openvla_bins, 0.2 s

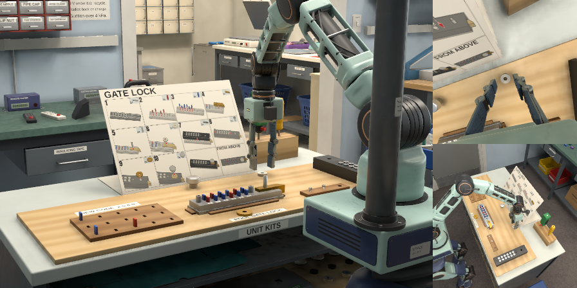R 131 49 1794, 0 97 23, 90 -9 42, 46. Base. Camera 1395, 0 -97 -23

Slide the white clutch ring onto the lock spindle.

129 138 130 127 128 126 84 128 128 128
